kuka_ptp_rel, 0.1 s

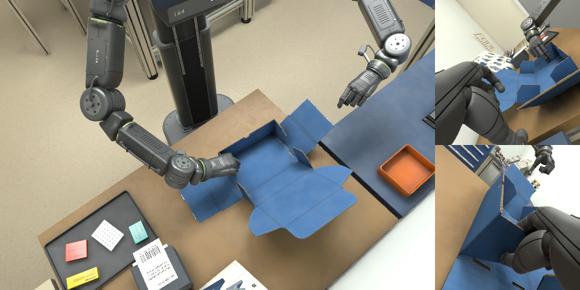R joints 40 35 -51 73 107 -60 -81, 524 -109 30, 6 34 -94, 4 94 34, 0, tips 7 35 103, 19 40 103, 6 46 106, -9 36 47, -18 35 42. L joints 52 58 -61 74 140 -60 -87, 546 253 140, 13 -46 -88, -24 84 -48, 38, tips 13 -3 99, 13 -71 94, 5 -36 63, -8 -34 55, -18 -33 50. Torso joints 802. Base. Camera 893 -281 938, -45 17 -88, 45 89 -6

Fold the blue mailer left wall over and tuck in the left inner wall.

R: PTP_REL {A1 -0.64, A2 1.30, A3 0.07, A4 2.97, A5 -0.96, A6 1.39, A7 0.57}
R: GRIP(0.3)
R: SET_thumb({thumb_x 1.3, thumb_y -0.3, thumb_z 0.7})
L: PTP_REL {A1 -0.02, A2 -0.66, A3 -0.77, A4 -0.21, A5 0.40, A6 0.66, A7 -0.62}
L: GRIP(25.2)
L: SET_thumb({thumb_x 0.2, thumb_y -4.1, thumb_z -0.3})
L: SET_index({index_x -0.1, index_y -3.8, index_z -0.5})
